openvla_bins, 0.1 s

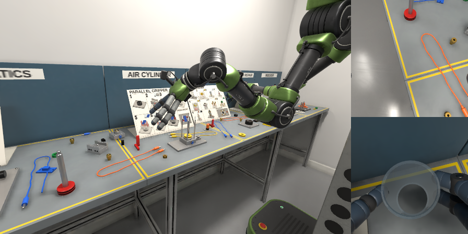R 482 -147 1538, -30 51 80, 91 -10 40, 48, tips 0 -32 145, 12 33 146, -12 34 146. L -66 -3 517, -69 72 4, -24 -29 93, 126, tips 0 75 145, 12 -74 147, -12 -74 147. Base. Camera 388, 3 -96 -29

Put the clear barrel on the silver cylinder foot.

128 128 128 128 128 128 68 128 127 128 128 128 128 128 128 128 128 128 128 128 128 128 255 128 128 128 128 128 128 128 128 128 128 128 128
